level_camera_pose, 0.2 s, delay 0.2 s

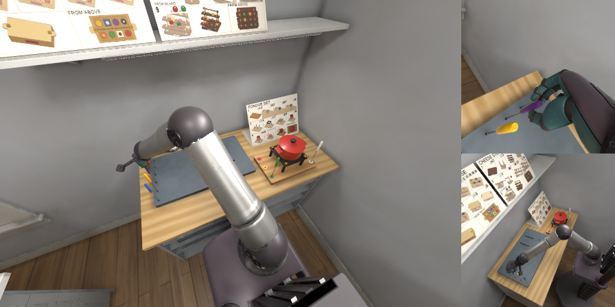R -436 640 465, -5 100 4, -78 -6 62, 14, tips 15 31 124, 24 62 125, 6 60 125, -10 40 66, -21 39 60. Base. Camera 832, 0 76 65, 100 0 0
R391660366495600504422494562014t500500500i500500500m500500500r500500500l500500500 B500500500

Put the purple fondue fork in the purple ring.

R391660366495600504422494562002t500506500i500493500m500492500
